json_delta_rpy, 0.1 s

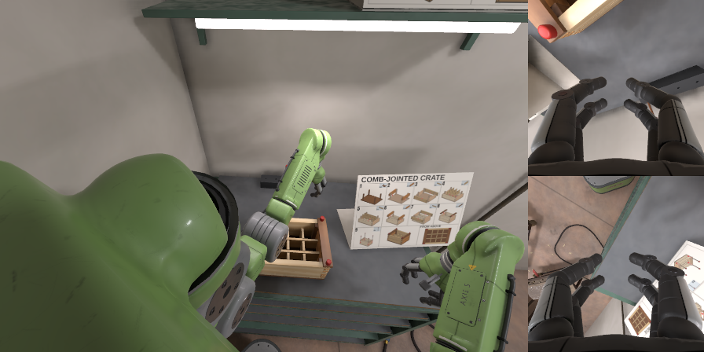R 545 -76 166, 0 0 -100, 23 97 0, 38, tips 18 -27 147, 18 27 147, -18 26 147, -18 -26 146. L 575 361 182, 18 4 -98, -27 96 -1, 27, tips 18 21 146, 18 -21 147, -18 -21 146, -18 21 146. Base. Head 50 46. Camera 87 62 812, 45 53 -72, 76 -65 0

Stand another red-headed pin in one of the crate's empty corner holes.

{"left": {"position": {"x": 8.9, "y": 23.0, "z": 0.3}, "rotation": {"roll": 0.3, "pitch": -0.3, "yaw": 0.1}}}
